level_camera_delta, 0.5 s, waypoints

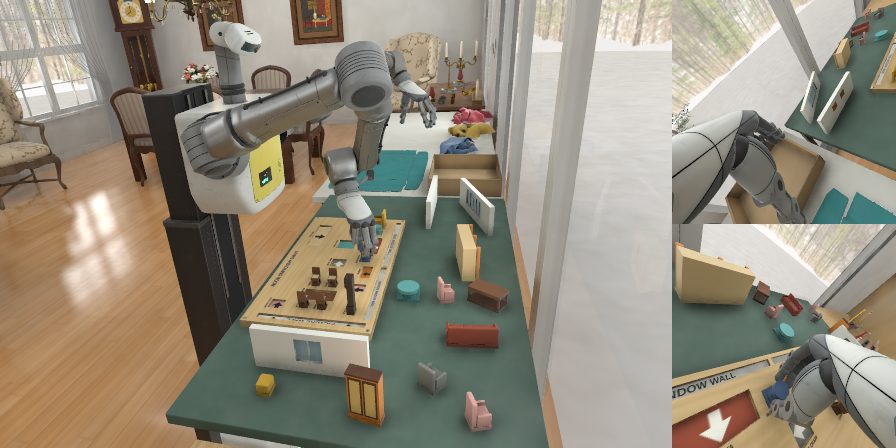R 32 546 1049, -1 100 -2, 34 -2 -94, 24, tips 15 28 134, 26 69 135, 7 68 135, -11 47 60. L 258 361 1655, 0 100 0, -71 0 70, 104, tips 9 10 133, 25 -112 135, 7 -113 135, -11 -113 131. Base. Camera 596, -3 41 91, 100 8 0

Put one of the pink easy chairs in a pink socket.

R503471488500501500521t499491500i500512500m500513500r500497511 L500500500t500500500 B500500500
